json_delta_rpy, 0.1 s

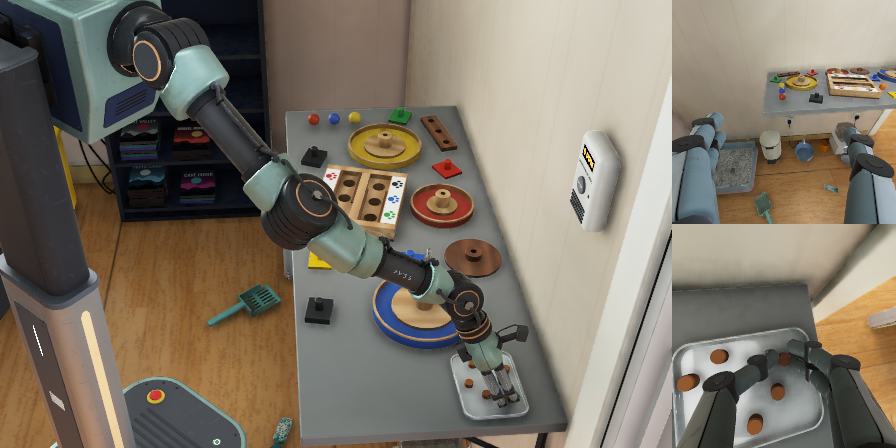R 270 -815 25, 15 -46 -88, -79 -59 17, 9, tips 0 -14 146, 12 11 147, -12 13 147. L 516 334 198, 61 -72 -34, -78 -62 -8, 126, tips 0 75 145, 12 -74 147, -12 -74 147. Base. Camera -692 -1192 1213, 60 49 -63, 63 -78 0

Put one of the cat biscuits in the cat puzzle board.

{"right": {"grip": 0.07, "index": {"index_x": 0.0, "index_y": -1.7, "index_z": 0.1}}}
